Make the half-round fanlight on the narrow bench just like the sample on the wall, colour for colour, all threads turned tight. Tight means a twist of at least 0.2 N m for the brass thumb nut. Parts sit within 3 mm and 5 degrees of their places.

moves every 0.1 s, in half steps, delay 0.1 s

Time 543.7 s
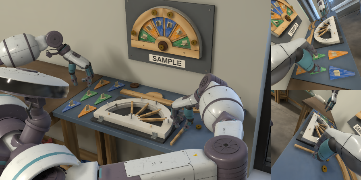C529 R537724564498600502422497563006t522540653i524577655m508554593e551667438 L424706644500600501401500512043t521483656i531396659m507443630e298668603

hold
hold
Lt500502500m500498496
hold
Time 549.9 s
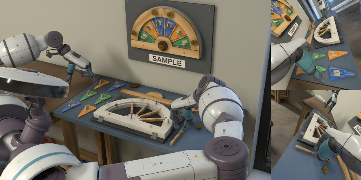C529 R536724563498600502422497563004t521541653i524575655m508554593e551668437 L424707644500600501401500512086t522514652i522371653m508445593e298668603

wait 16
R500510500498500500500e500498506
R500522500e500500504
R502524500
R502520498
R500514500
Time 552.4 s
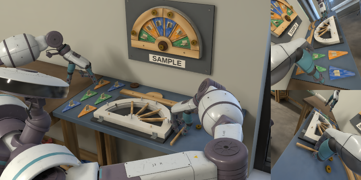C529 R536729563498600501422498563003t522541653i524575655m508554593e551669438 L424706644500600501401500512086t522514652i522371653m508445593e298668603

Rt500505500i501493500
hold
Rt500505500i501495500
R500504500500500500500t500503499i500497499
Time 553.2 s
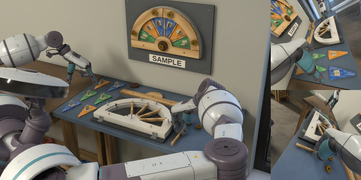C529 R536729563499600501422498563000t521543653i524569655m508554590e551669438 L424707644500600501401500512086t522514652i522371653m508445593e298668603

Rm500500496
Rt501508498m500500496
Rm500500496
hold
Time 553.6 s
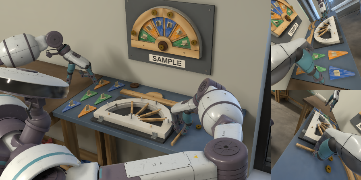C529 R536729563499600501422498563000t521544653i524569656m508554585e551669438 L424706644500600501401500512086t522514652i522371653m508445593e298668603

Rm500500497
hold
Rm500501498
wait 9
R500500502 Lt500494502i500508502
R500492502 Lt500491502i500511502
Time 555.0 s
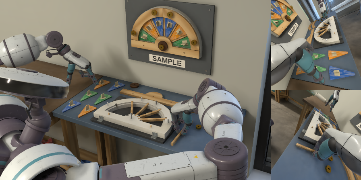C529 R536729563498600501422498563000t521544653i524569656m508555580e551669438 L424706644500600501401500512085t522514652i522371653m508445593e298668603

R498472502 Lt500489501i500512501
R494448502500498500500e498472504 Lt500489500i500511500
R479424513500490500500e494464522 Lt500490499i500510500
R462416525500482500500e489458539 Lt500491500i500510500
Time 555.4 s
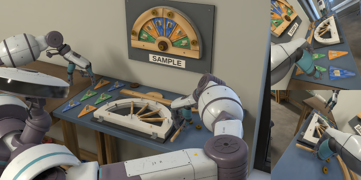C529 R535722564498600501422498562000t521544653i524569656m508555580e551667438 L424706644500600501401500512063t522499654i522387654m508445593e298668603

R437436546500472500500e485474573 Lt500490500i500510500
R417462560500464498500e477482591 Lt500490500i500510500
R405490567498458500500e470498610 Lt500489500i500510500
R403494569498456500500e464502612 Lt499490500i500511500
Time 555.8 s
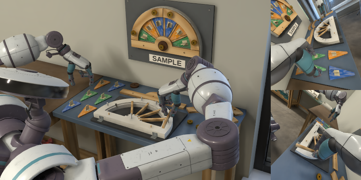C529 R521710573499600501410498544000t521544653i524569656m508555580e548661450 L424706644500600501401500512044t522487653i522401655m508445593e298668603

R401504567498456500500e458510615 Lt500490500i501511500
R401504567500456500500e449504619 Lt500491500i501511500
R401498569500456500500e439498616 Lt500490500i501511500
R399502569500458498500e433506615 Lt500490500i501511500
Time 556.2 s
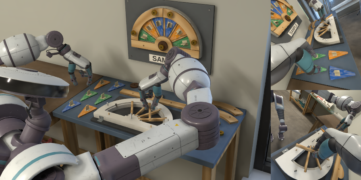C529 R504710585498600500402498518000t521544653i524569656m508555580e540661474 L424706644500600501401500512027t522476653i523413655m508445592e298667603

R399504569500458498500e425508615 Lt500490500i500505500
R403502569500458498500e416504612 Lt500490500i500504500
R407504565500458500500e408502606 Lt500498499i500503499
R413514560500462500500e407508595 Lt500500499i500501500
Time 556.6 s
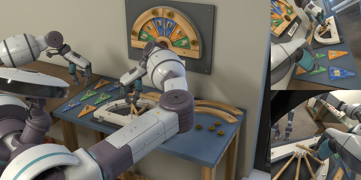C529 R481710601499600499401498484000t521544653i524569656m508555580e525663498 L424707644500600501401500512008t521463653i523422655m508445593e298668603

R433530545500472498500e427516569 Lt500498500i500501500
R456540531500482498500e448518546 Lt500498500
R481540515e476516520 Lt501495499i501505499m500500498
R494528504502496500500 Lt500499500i500501500m500500501
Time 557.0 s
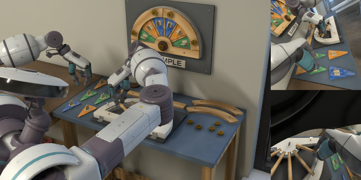C529 R469716610499600498406498466000t521544653i524569656m508555580e509665514 L424707644500600501401500512006t522461653i524424655m508445592e298668603

R500514498 Lm500500501
Lt500497499i500502499m500500499
Lt500499500i500499500m501500500
Lt500499500i500501500
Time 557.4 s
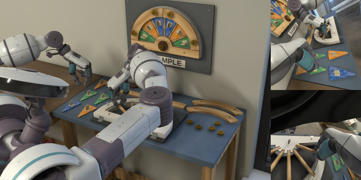C529 R468719610499600499406499465000t521544653i524569656m508555580e508667515 L424707644500600501401500512003t522459652i524427654m508445592e298668603

R502500500 Lt500496499i501504499m500500498
Lt500493498i501508498m500501496
Lt499502501i499497501m499500501
hold
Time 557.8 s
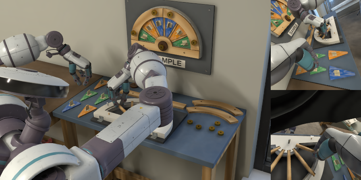C529 R469719610499600499406499465000t521544653i524569656m508555580e508667515 L424707644500600501401500512000t522455651i525431653m509446590e298668603

hold
R500500504498500502500 Lm500500501
R500500506498502504500 Li500499500
hold
